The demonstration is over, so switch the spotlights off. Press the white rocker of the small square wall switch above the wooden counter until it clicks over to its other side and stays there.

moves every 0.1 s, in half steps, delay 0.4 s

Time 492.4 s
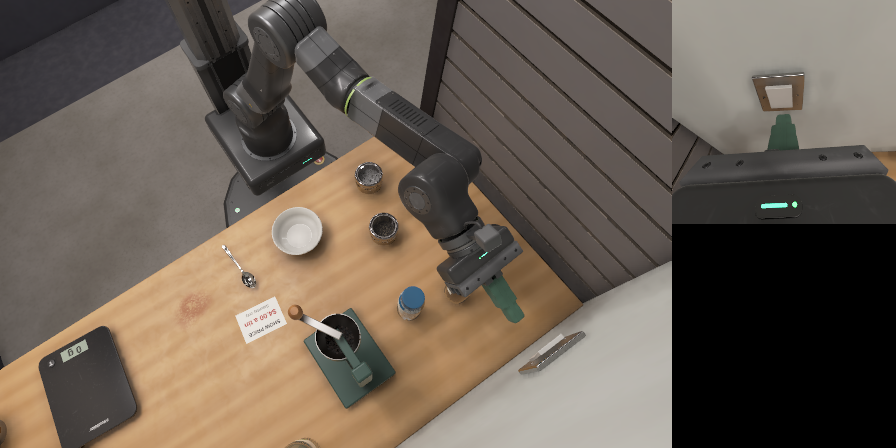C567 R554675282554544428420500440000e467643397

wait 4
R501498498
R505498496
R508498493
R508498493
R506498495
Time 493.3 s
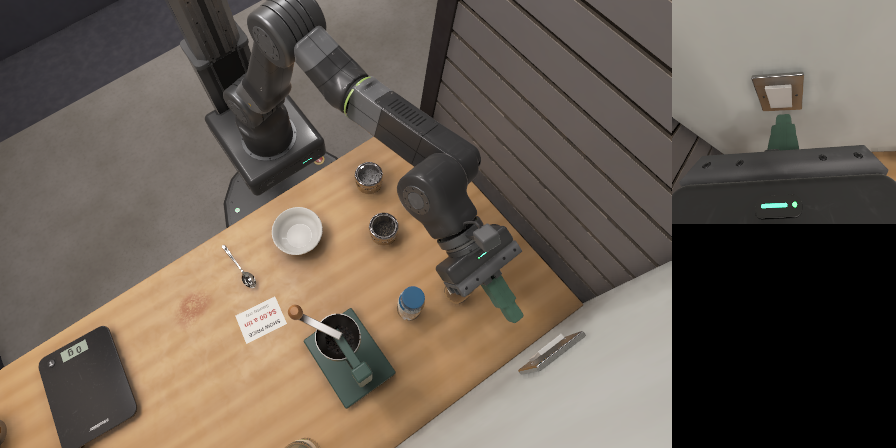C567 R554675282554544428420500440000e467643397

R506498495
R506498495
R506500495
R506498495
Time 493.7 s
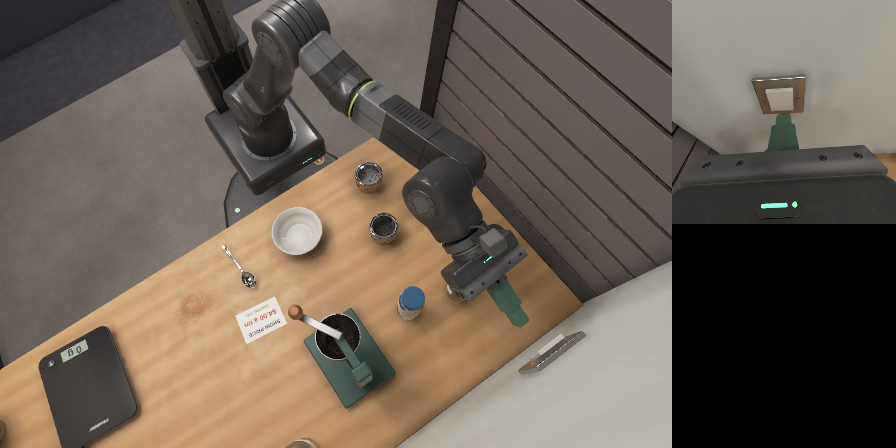C567 R556675280554544428420500440000e469645396

R506498492
R506498492
R506498492
R505498494
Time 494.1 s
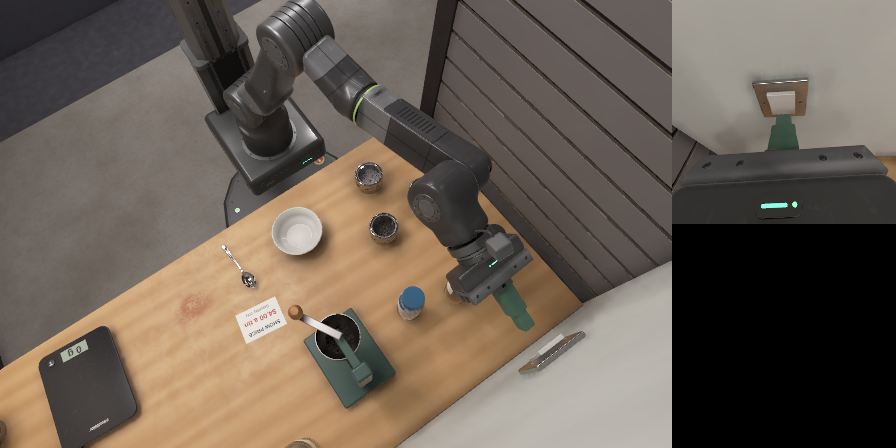C567 R558675279554544428420500440000e470646395

R505498494
R505496494
R506498492
R504498491
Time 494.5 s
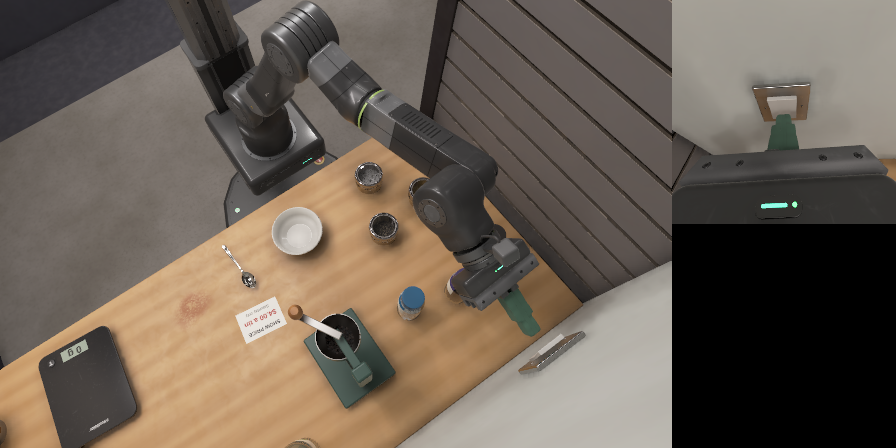C567 R560675277554544428420500440000e472648393

R504498491
R503498492
R504498495
R502498497
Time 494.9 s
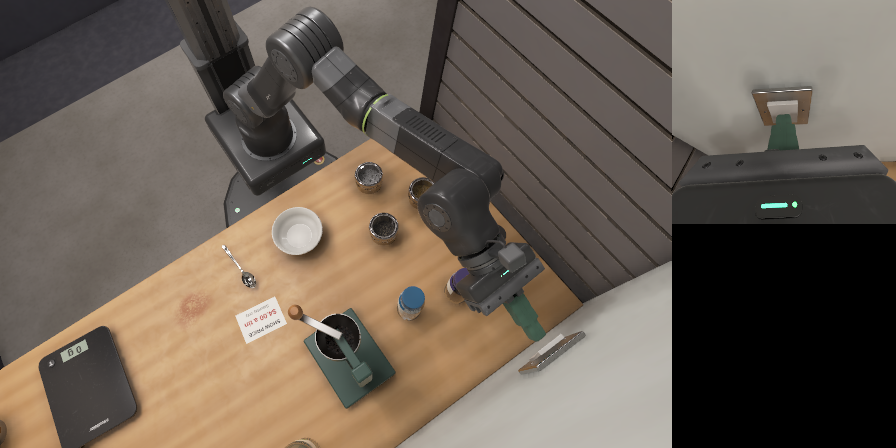C567 R561675275554544428420500440000e474649391

R502498497
R502498494
R502498494
R502498494
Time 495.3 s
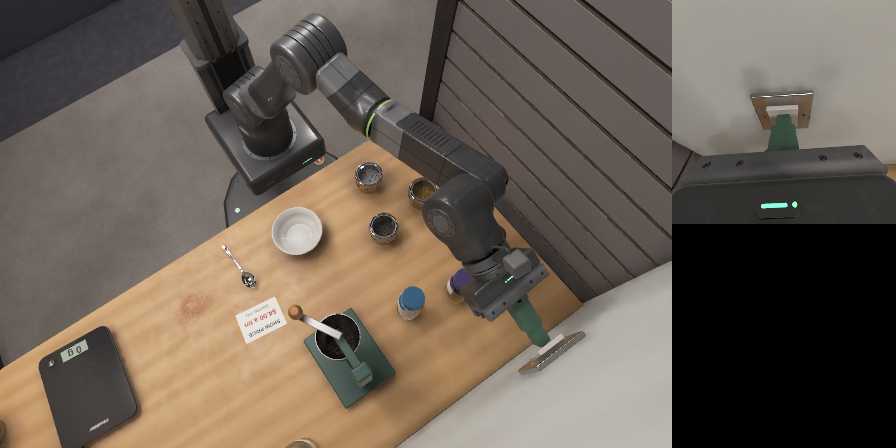C567 R563675273554544428420500440000e476651389

R499498502
hold
hold
hold
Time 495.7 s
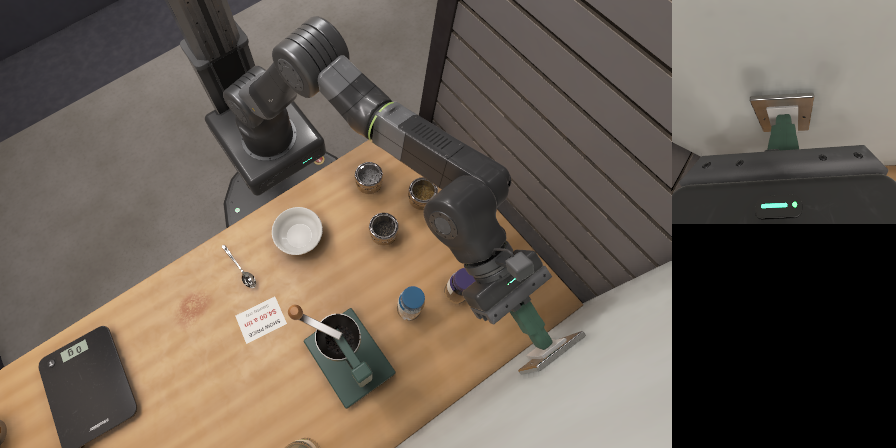C567 R563675272554544428420500440000e476652388

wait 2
R490498513
R481498526500500500540
R464490548500500500540
R453480565500500500540
R447468573500500500540
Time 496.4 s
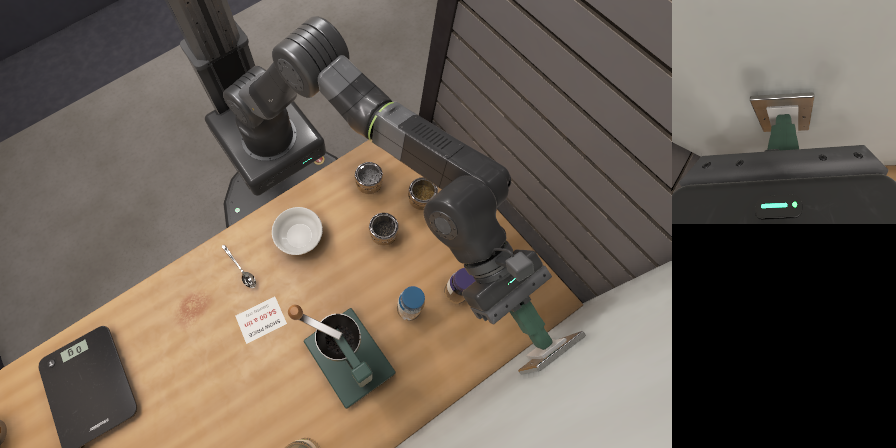C567 R563675272554544428420500440000e476652388

R447462570500500500540
R454464558500500500540
R465472546500500500540
R478482529500500500540
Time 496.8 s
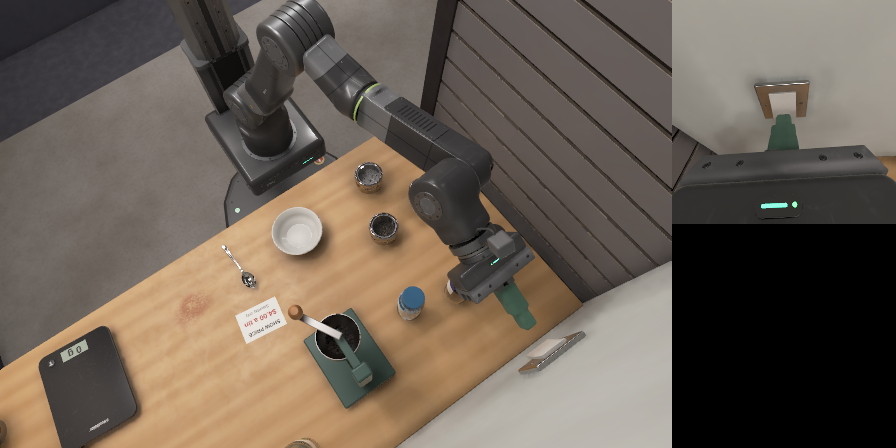C567 R557673281554544428420500440000e469644397

R487488518500500500530
hold
hold
hold
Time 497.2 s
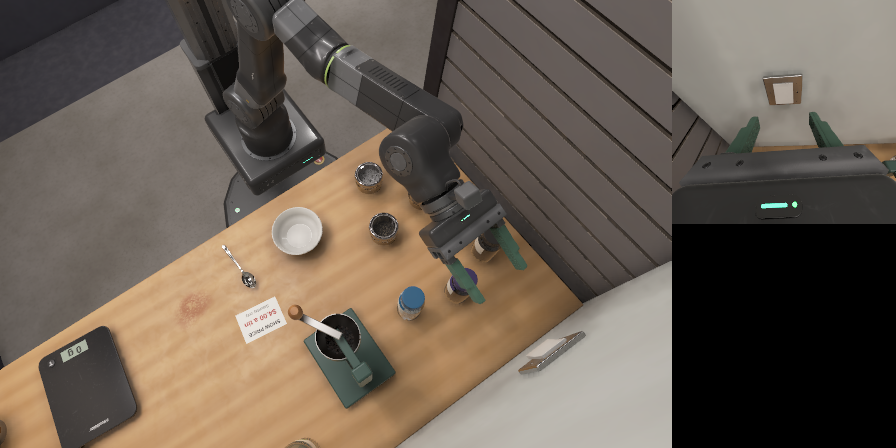C567 R547666294554543428420500440080e458637408

hold
hold
hold
hold
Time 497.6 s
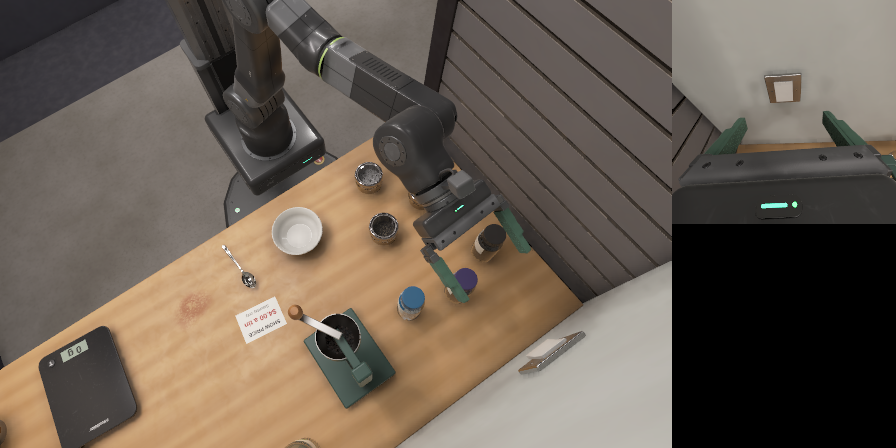C567 R546665296554544428420500440110e456636409

hold
hold
hold
hold
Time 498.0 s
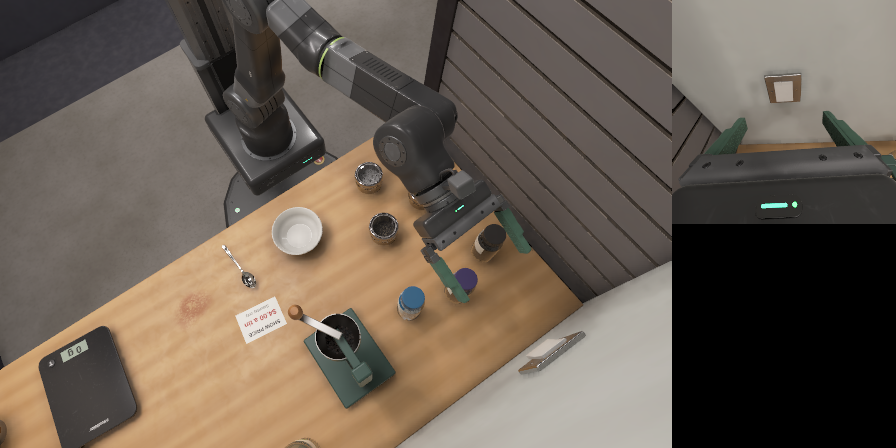C567 R546665296554544428420500440110e456636409

hold
hold
hold
hold
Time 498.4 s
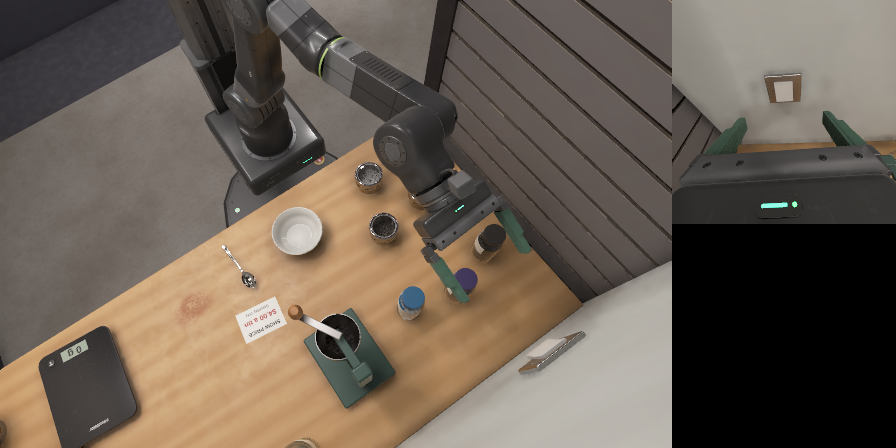C567 R546665296554544428420500440110e456636409

done
